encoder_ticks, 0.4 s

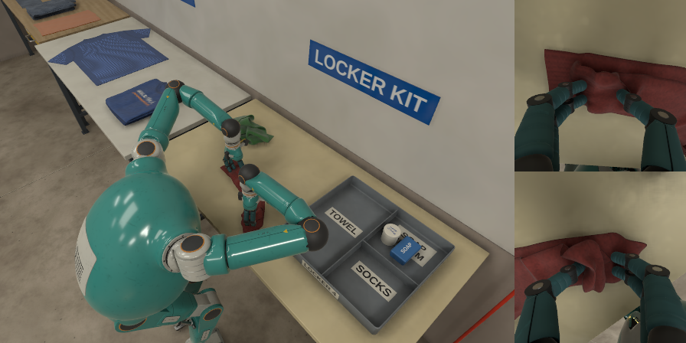R joints 118 52 -74 129 -85 88 52, 362 -48 820, 0 0 -100, -62 -78 0, 37, tips 0 -30 145, 12 23 147, -12 24 147. L joints 122 82 -86 130 -82 79 -1, 414 202 822, 0 -1 -100, 27 -96 1, 42, tips 0 32 146, 12 -27 146, -12 -27 146. Torso joints 332. Base. Camera 38 -748 1856, 31 62 -72, 88 -48 -3
3391,2636,1206,3512,1079,3048,2639,37,0,-30,145,12,23,147,-12,24,147,3431,2985,1070,3523,1120,2950,2032,42,0,32,146,12,-27,146,-12,-27,146,332,0,0,2048

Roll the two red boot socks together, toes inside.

3398,2638,1212,3510,1089,3053,2638,66,0,-46,144,12,36,147,-12,36,146,3433,2986,1072,3523,1124,2953,2031,76,0,45,145,12,-45,146,-12,-45,146,332,0,0,2048
